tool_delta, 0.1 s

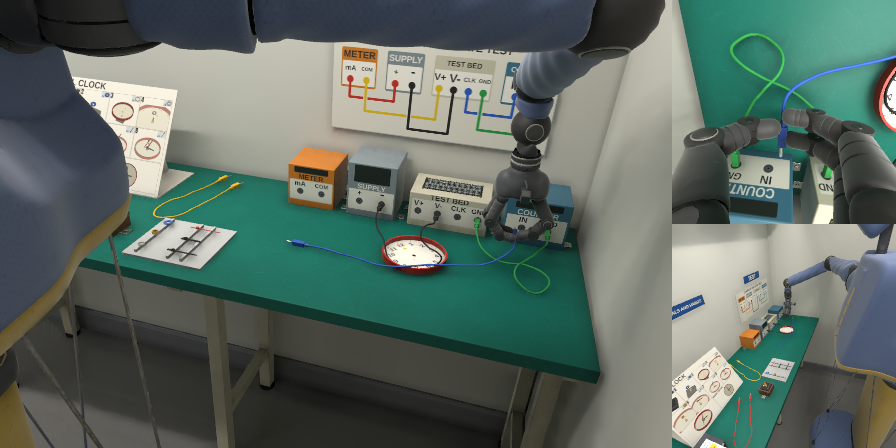R 425 592 1058, 7 100 2, -96 6 27, 3, tips 0 -15 159, 15 7 160, -15 13 160. Base. Camera 660, 2 47 88, 100 -4 0

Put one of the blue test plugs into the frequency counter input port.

R493486523500499502497t500521486i500483489m500483490 B500500500
